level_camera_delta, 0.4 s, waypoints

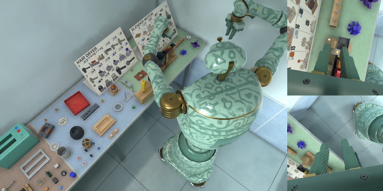R 483 868 914, 0 100 0, 32 0 -95, 25. L 142 1027 1086, 30 89 35, 75 0 -66, 20. Base. Camera 2029, -3 86 50, 100 4 0

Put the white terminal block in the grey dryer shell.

R498499499500500500500 L499500499500500500496 B503492500
